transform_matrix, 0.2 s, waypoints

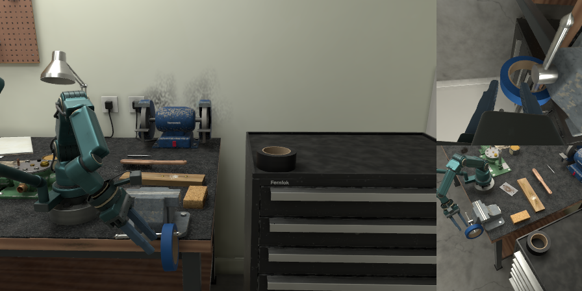R 291 -233 58, 52 23 -82, -9 97 21, 33. Camera 521 -980 511, -9 96 -28, 100 10 0
matrix: -0.848 -0.088 0.523 0.291 0.039 0.973 0.226 -0.233 -0.529 0.212 -0.822 0.058; gripper: 0.033

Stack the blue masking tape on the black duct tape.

matrix: -0.849 -0.102 0.519 0.299 0.020 0.974 0.224 -0.229 -0.529 0.200 -0.825 0.022
